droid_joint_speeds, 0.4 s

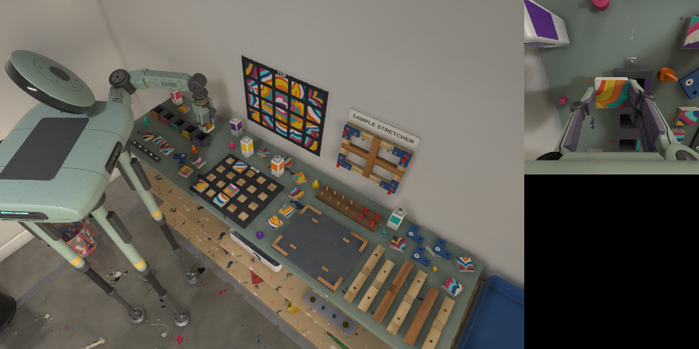R joints -11 109 81 110 69 91 27, 533 -329 84, 1 0 -100, -80 60 -1, 49. Torso joints 607. Base. Camera -666 -729 1162, 63 7 -77, 7 -100 -4

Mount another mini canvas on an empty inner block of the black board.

[0.28, 0.01, -0.02, 0.08, -0.02, -0.01, -1.07, 0.66, 0.001, 0.000, 0.000, 0.000]
